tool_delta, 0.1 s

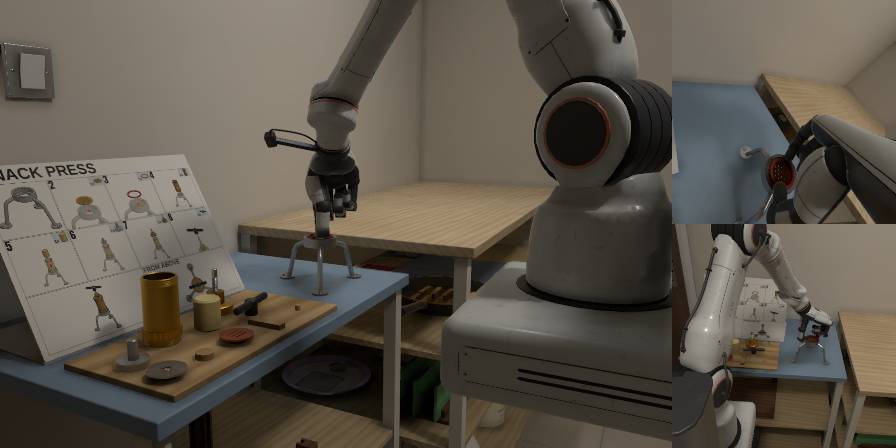R -32 229 1173, 0 100 0, -5 0 100, 25, tips 23 34 155, 24 98 156, 9 62 94, -14 59 84, -31 57 76. Base. Camera 324, 0 17 99, 100 0 0

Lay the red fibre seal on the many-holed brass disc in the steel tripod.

R500500501500500500496t500502499i500498499m500500500r500500500l500500501 B500500500
